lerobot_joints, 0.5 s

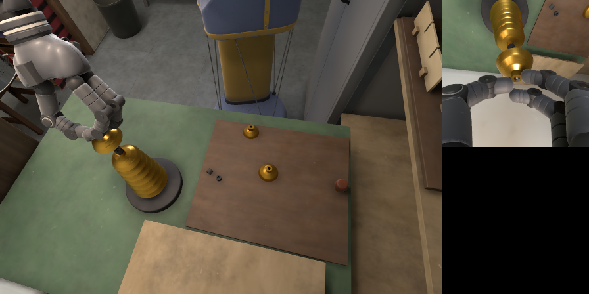R joints 143 54 -123 109 -69 15 58, 794 -368 1258, 44 12 -89, 4 99 16, 1, tips 0 -14 159, 15 17 161, -15 2 156. Torso joints 652. Base. Camera 1039 -103 1624, -47 -7 -88, 5 99 -10
{"j1.pos": 142.9, "j2.pos": 54.5, "j3.pos": -122.8, "j4.pos": 108.6, "j5.pos": -69.4, "j6.pos": 14.8, "j7.pos": 58.5, "grip.pos": 1, "thumb_x.pos": 0.0, "thumb_y.pos": -14.0, "thumb_z.pos": 158.9, "index_x.pos": 15.2, "index_y.pos": 16.9, "index_z.pos": 160.9, "middle_x.pos": -15.2, "middle_y.pos": 1.9, "middle_z.pos": 156.0, "t1.pos": 652.2, "forward.pos": 0.0, "left.pos": 0.0, "turn_left.pos": 0.0}

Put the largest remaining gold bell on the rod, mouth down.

{"j1.pos": 139.7, "j2.pos": 56.1, "j3.pos": -124.0, "j4.pos": 111.3, "j5.pos": -66.4, "j6.pos": 10.6, "j7.pos": 59.4, "grip.pos": 0, "thumb_x.pos": 0.0, "thumb_y.pos": -4.5, "thumb_z.pos": 152.7, "index_x.pos": 15.2, "index_y.pos": 6.5, "index_z.pos": 155.6, "middle_x.pos": -15.2, "middle_y.pos": 1.9, "middle_z.pos": 155.6, "t1.pos": 652.6, "forward.pos": 0.0, "left.pos": 0.0, "turn_left.pos": 0.0}
